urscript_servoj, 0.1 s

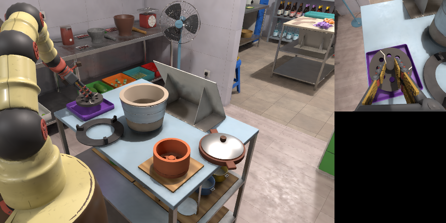R joints -58 49 21 62 -46 46 -77, 562 596 899, 53 -12 -84, -22 -98 0, 27. Torso joints 267. Base. Camera -97 -590 1569, 64 57 -52, 67 -74 1
servoj([-1.0206, 0.8490, 0.3714, 1.0829, -0.7991, 0.7981, -1.3364])
rq_move(202)
set_torso([0.267])
set_base([0.000, 0.000, 0.0000])

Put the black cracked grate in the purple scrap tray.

servoj([-1.0252, 0.8894, 0.3824, 1.0589, -0.8225, 0.7734, -1.3023])
rq_move(255)
set_base([0.000, 0.000, 0.0001])
